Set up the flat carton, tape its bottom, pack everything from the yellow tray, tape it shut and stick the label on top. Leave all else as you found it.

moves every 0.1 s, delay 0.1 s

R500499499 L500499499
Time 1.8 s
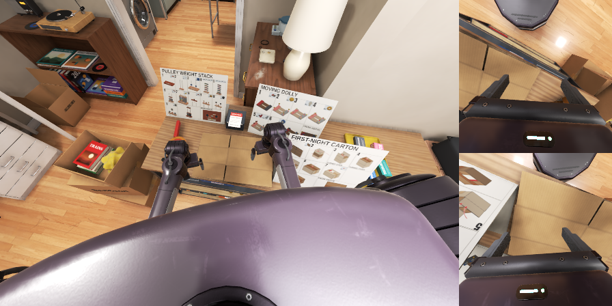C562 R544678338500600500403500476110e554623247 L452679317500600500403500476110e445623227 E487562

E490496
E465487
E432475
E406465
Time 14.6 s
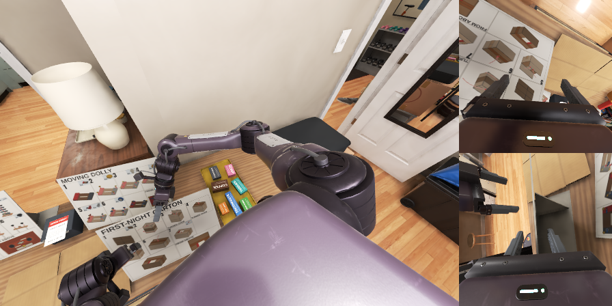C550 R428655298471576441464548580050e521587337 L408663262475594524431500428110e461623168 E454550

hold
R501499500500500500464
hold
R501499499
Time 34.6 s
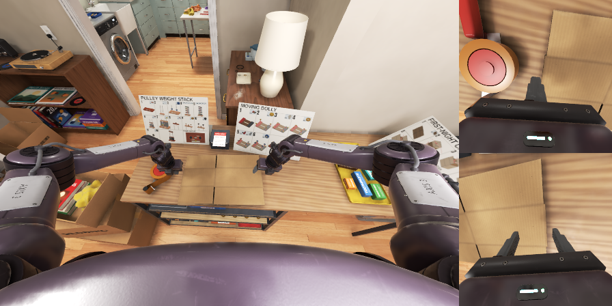C555 R541688350480597513598521499070e595575294 L426691350500599511600500500000e400574289 E500554

hold
hold
hold
hold
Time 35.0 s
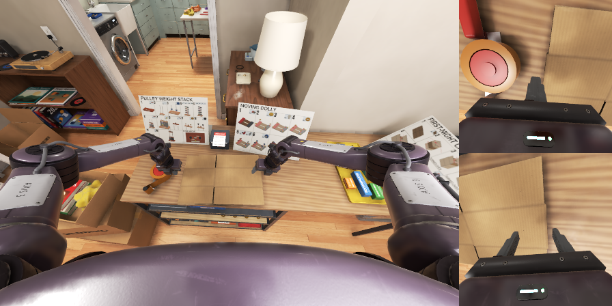C555 R541688350480597514598521499070e595576294 L425690350500599510600500500000e400574289 E500554

R501500499
R502500499
R502500499
hold
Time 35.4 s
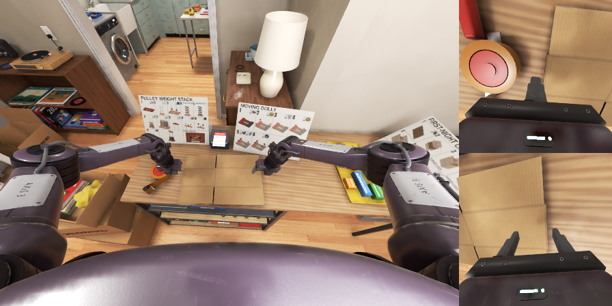C555 R542688350480597514598521499070e595576294 L425691350500599510600500500000e400574289 E500554

hold
R499506499500499500500 L502507499
R498515499 L503515498
R497522498 L503522498
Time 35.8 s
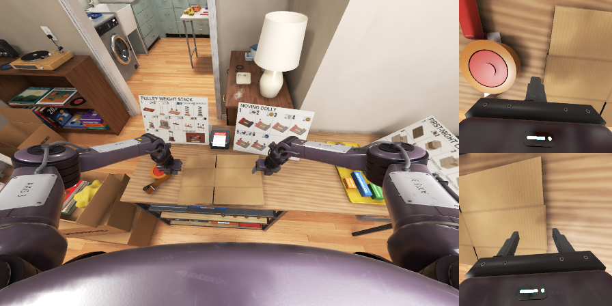C555 R541691350479597514598521500070e593578294 L426693350500599510600500500000e402576290 E500554

R497523498 L504524499
R496518498 L505518498
R495510499 L505510498
R494504499 L506504498
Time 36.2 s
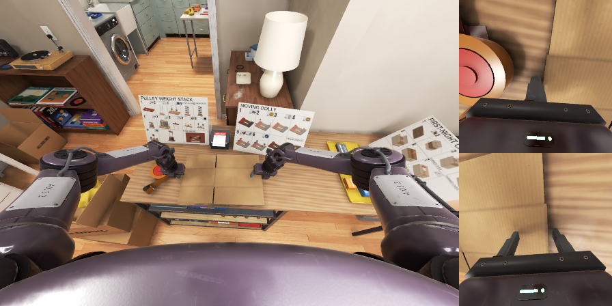C555 R540700349479597513598521500070e588583294 L428702349500599510600500500000e407581291 E500554

R493500498 L506501498
R496492499501500500500 L505499499
R498483500502500500500 L503499499
R498473500504501500500e514484500 L505499499
